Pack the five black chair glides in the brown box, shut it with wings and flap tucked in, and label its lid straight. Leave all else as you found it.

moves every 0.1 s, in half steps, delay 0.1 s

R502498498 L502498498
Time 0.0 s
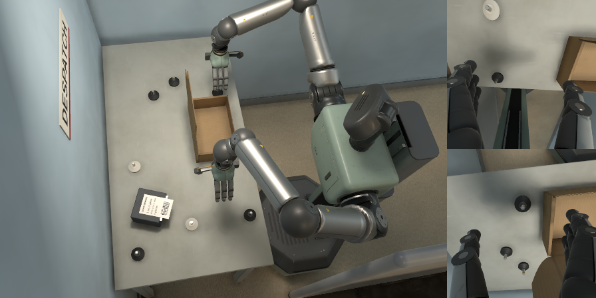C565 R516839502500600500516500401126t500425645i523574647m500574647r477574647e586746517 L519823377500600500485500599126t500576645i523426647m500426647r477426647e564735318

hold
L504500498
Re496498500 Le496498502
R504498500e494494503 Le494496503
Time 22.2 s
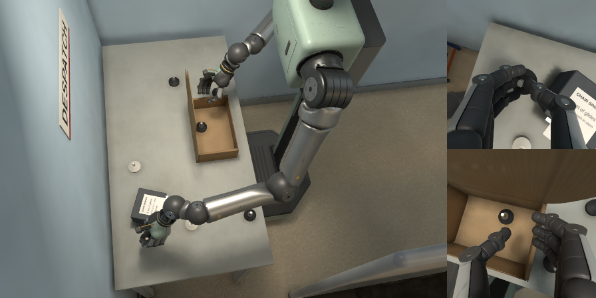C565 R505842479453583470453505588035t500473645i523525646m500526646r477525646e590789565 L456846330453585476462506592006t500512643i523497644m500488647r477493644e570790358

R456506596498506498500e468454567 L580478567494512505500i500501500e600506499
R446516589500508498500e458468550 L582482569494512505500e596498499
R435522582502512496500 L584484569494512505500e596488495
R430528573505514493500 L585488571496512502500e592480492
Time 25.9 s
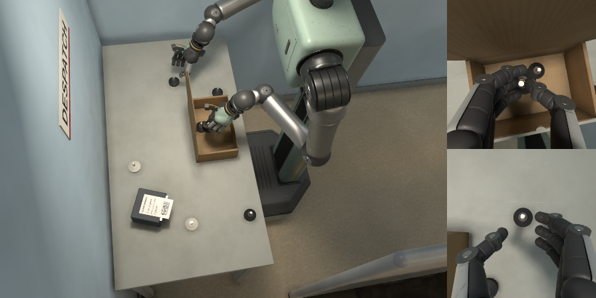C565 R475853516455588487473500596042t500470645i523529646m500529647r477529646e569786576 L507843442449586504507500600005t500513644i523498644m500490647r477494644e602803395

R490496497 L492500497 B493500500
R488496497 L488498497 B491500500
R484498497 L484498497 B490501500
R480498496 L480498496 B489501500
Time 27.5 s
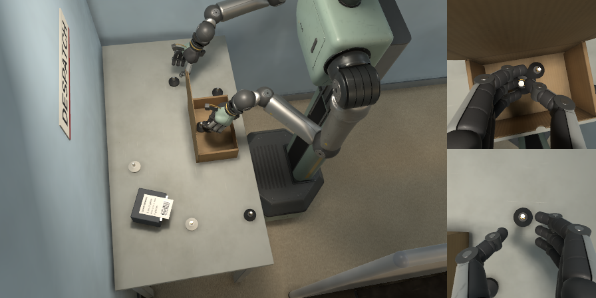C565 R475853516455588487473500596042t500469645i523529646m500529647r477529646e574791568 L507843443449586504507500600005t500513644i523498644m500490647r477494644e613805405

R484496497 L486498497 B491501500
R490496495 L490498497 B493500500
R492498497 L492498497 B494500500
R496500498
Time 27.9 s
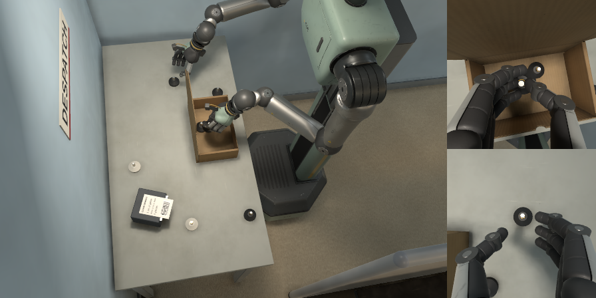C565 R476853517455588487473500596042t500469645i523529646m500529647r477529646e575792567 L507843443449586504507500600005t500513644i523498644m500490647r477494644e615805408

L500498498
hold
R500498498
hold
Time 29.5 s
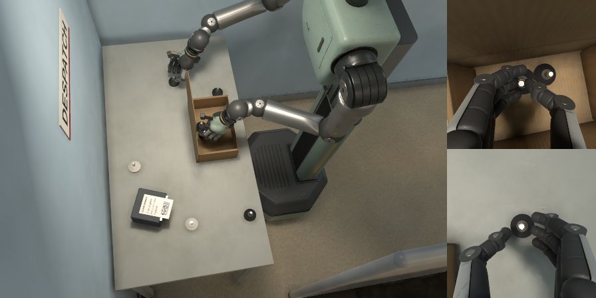C565 R469864515455588487473500596028t500476645i523523646m500522647r477523646e571793563 L503860441449586504507500600005t500513644i523498644m500490647r477494644e620804419

R496508496t500504500i500496500m500495500r500496500 L502516498t500498500m500504499
Rt500504500i500496500m500495500r500496500 L502508498t500501500m500499500
R502498500t500504500i500496500m500495500r500496500 L502502498i500499500r500499500
Rt500504500i500496500m500495500r500496500 Lt500501499i500498500r500498500
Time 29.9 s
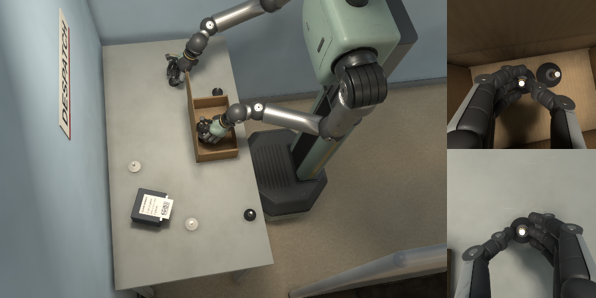C565 R468867515455588487473500596017t500480645i523518646m500515647r477518646e569793562 L503865441449586504507500600008t500514645i523498644m500488647r477494644e620804420

Rt500504500i500496500m500495500r500496500 Lm500499499
Rt500504500i500496500r500496500 L502494498t500503499i500496500m500497499r500496500
R502492498t500504500i500496500r500496500 L502478498t500508500i500489501m500492499r500491501
R502484498t500502500i500496500r500496500 L502460498t500508501i500486502m500492500r500490502
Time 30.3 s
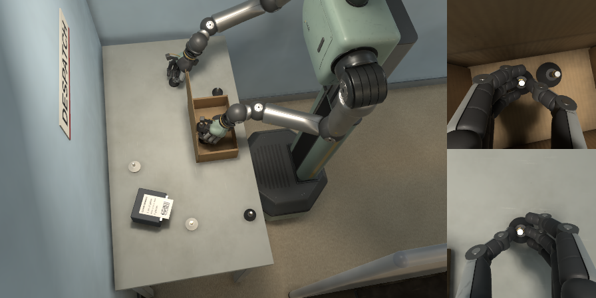C565 R468867515455588487473500596010t500484645i523514646m500511647r477514646e570793562 L503864441449586504507500600010t500515644i523497644m500487646r477492644e620804420

R502474498t500501500i500501500m500498499r500501500 L504450498502498502500t500506501i500487502m500495500r500491502
R504462500500500502500t500504498i500499499m500495498r500499499e501494510 L511446493502494504500t500501501i500492502
R514446499499502506500t500509496i500497498m500493497r500497498e512494519 L530442477505490506500t500503500i500492501m500497500r500494501
R526434496497502508500t500512495i500495498m500492497r500495498e528494524 L547438460507486509500t500506500i500491501m500493500r500491501
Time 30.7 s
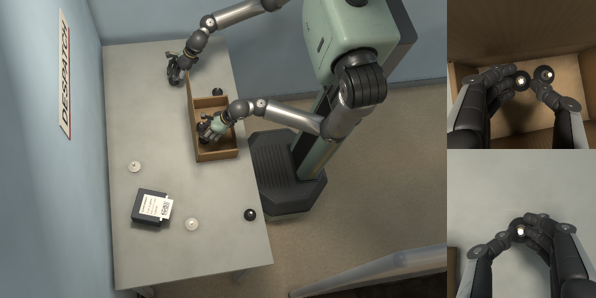C565 R468862515455588487473500596008t500485645i523512646m500511647r477512646e570792563 L504855440448585503505499600024t500522645i523483646m500480646r477483646e621804418

R543436488497502510500e543496526 L561446444507486511500t500509500i500489500m500491500r500489500e582486477
R557440481497502510500m500490496e551494528 L568456434507486513500i500492500r500492500e594478477
R565452468497502508500t500507497i500498500m500488495r500498500e550496524 L570468425505488512500e599470479
R567462460497502508500m500487495 L567478420505488508500e595464479
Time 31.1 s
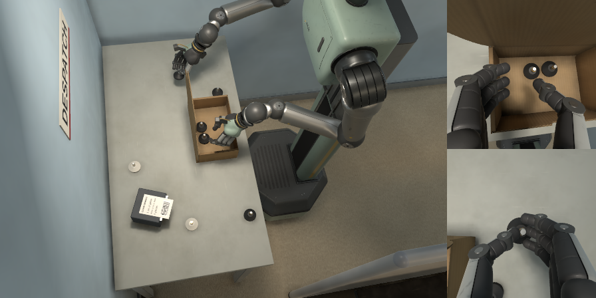C565 R478848512447584486475501597006t500489643i523508644m500513648r477508644e582791570 L517842427440580502495493600039t500529645i523472646m500472646r477472646e643799412

R566472452 L561490414503490506500e584462474
R563478446t500507497i500499500 L556500411502492504500e571462466
R559482439 L554508409502492500500e556466457
R556486433502498500500 L550514407500492496500e542470452
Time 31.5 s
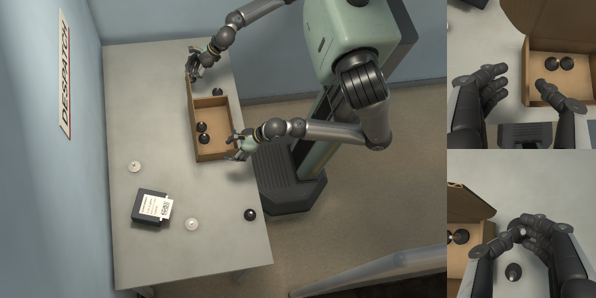C565 R492842502445582485475501597005t500489643i523507644m500512648r477507644e587791572 L530840409437578500488491599042t500531645i523471646m500471646r477472646e659791405

R552490431502498498500 L546520408497494492500e528476449
R548494429502498496500 L544522410499494490500e517480446
R546498428502496496500 L544524410499494488500e511482447
R544500426502496496500t500507498m500486495r500499500 L546524410497494486500e507484447
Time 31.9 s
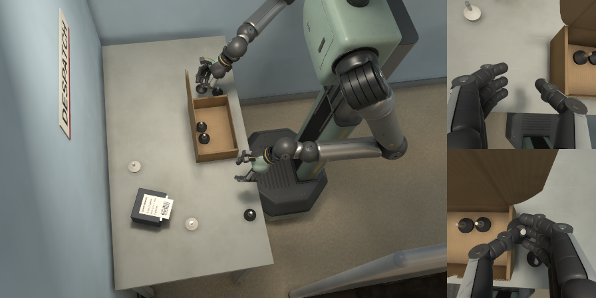C565 R502840488447583485474500597005t500489643i523506644m500512648r477507644e583791571 L539844392441581496483493598042t500531645i523471646m500471646r477472646e663787396

R540502426501496494500 L548522411497496484500e503484446
R539504424501496492500 L550518413496496482500e501482446
R537506420501496492500 L553512417497496484500e502478450
R533506423503496494500 L552510425499496486500
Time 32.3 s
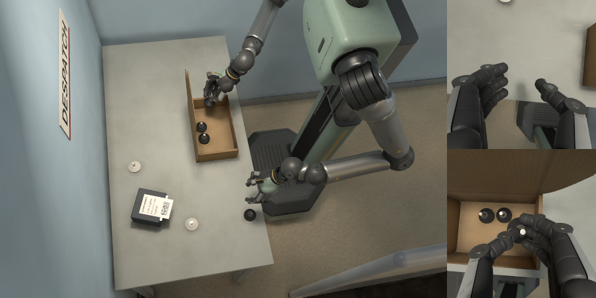C565 R511841470452586485471500596006t500489644i523506644m500512648r477506644e569793561 L551850370452587492479498598042t500531645i523471646m500471646r477472646e665782382

R532506427503496494500 L541506440499496490500
R526504435501498494500 L528500459499498494500
R520502452m500486494 L517500482
R515500469500498498500t500507497 L506498497498500498500
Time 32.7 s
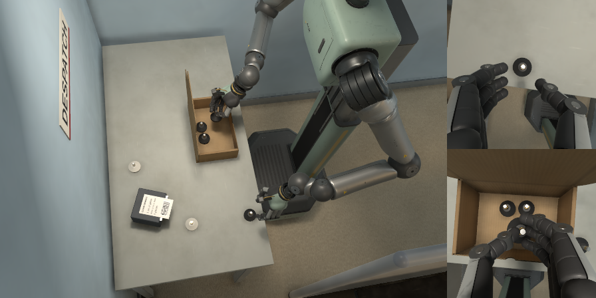C565 R517843454456589486470500595006t500489644i523506644m500512648r477506644e562796549 L558851358458590491477499597042t500531645i523471646m500471646r477472646e666779377

R509498485
hold
hold
Rt500506498
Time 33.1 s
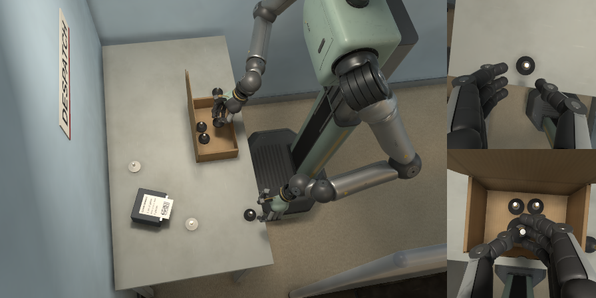C565 R518843451456589486469500595005t500489644i523506644m500512648r477506644e562796547 L559851358459591490477500597042t500531645i523471646m500471646r477472646e666779377

hold
hold
R502498504 L502498504
L501498506
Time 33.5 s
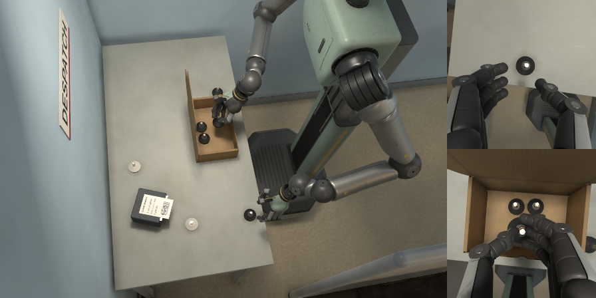C565 R518843451456589486469500595006t500488644i523506644m500512648r477506644e562796547 L558851358459590490477500597042t500531645i523471646m500471646r477472646e666779377

hold
Rt500506498m500487495r500501501
hold
hold
